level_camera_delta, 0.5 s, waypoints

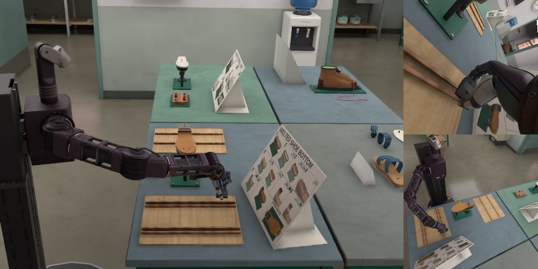R 96 914 1493, 29 96 -3, 14 -1 99, 50, tips 13 7 105, 20 70 105, 5 69 105, -8 34 48, -18 34 44. Base. Camera 970, 1 41 91, 100 -2 0

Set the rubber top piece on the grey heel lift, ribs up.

R463415583500495500485t500508499i500497500m500495499r500501499l500501499 B500500500
